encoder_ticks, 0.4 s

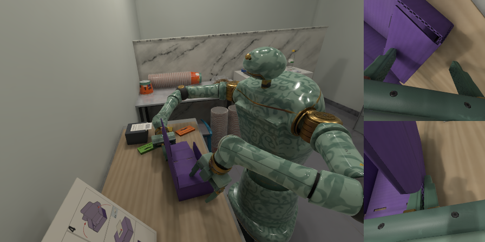R joints 106 41 -101 88 -37 40 -86, 625 -48 52, 12 90 -41, 99 -14 -2, 3. L joints 112 54 -87 117 -119 80 -125, 572 166 65, 34 -32 -88, -15 91 -39, 93. Torso joints 144. Base. Camera 768 559 567, -30 -83 -47, -92 38 -6
3259,2514,900,3055,1630,2505,1072,3,3318,2659,1055,3377,689,2954,625,93,144,0,0,2048

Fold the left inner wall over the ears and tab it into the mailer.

3266,2511,891,3057,1625,2496,1083,0,3351,2607,992,3386,562,2948,520,62,144,0,0,2048
